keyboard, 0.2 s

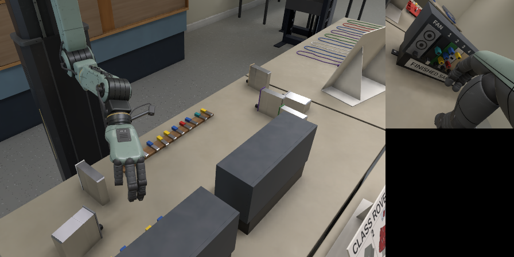R -156 622 568, -3 95 -31, 34 -28 -90, 58, tips 20 18 149, 31 95 150, 8 95 150, -14 49 80. Base. Camera 754, 0 60 80, 100 0 0

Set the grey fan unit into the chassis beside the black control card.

> a22 r4 s13 k1 q6 j6
